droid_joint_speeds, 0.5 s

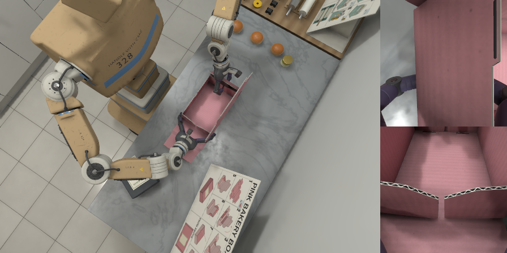R joints 72 38 -83 81 -42 29 138, 448 -83 15, 0 85 -53, 100 -1 -1, 126, tips 0 -86 138, 0 82 140. L joints 110 20 -109 106 -59 -7 -93, 458 104 53, 35 -21 -91, -1 -97 22, 35, tips 0 20 128, 0 -32 130. Torso joints 453. Base. Camera 533 -279 1068, -10 16 -98, 84 55 0

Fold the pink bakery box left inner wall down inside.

[0.00, 0.01, 0.00, 0.02, 0.00, -0.01, 0.00, 0.00, 0.000, 0.000, 0.000, 0.000, 0.000, 0.000, -0.07, -0.43, -0.25, 0.08, -0.28, -0.81, 0.50, 0.86, 0.000, -0.005, -0.002, 0.000, 0.007, -0.004, 0.001, 0.000, 0.000, 0.000]
